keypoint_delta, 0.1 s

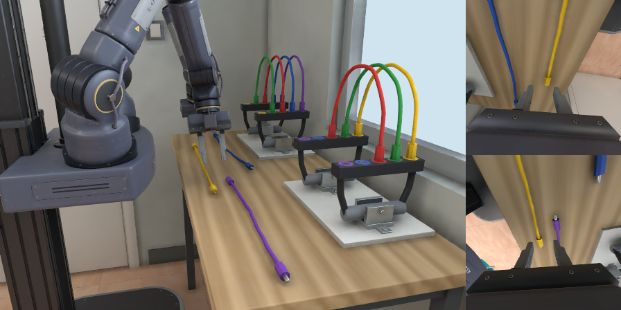R -55 296 935, 11 95 -30, 99 -7 14, 40. L -131 297 1278, -6 92 38, -96 5 -27, 40. Base. Camera 376, 0 30 96, 100 1 0

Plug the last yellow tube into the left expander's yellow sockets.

R493519504500483462499490471 L497517483490488521491493517 B500500500
